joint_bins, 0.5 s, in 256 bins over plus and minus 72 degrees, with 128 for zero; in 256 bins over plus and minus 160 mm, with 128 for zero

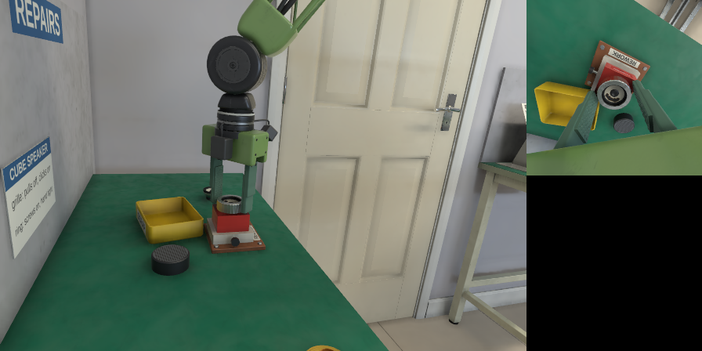R joints -6 46 98 0 36 116, 892 91 68, 0 0 -100, -94 34 0, 59. Torso joints 621. Camera 712 664 302, 20 -94 -28, -97 -23 8

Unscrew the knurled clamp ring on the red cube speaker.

128 128 128 128 128 204 145 128
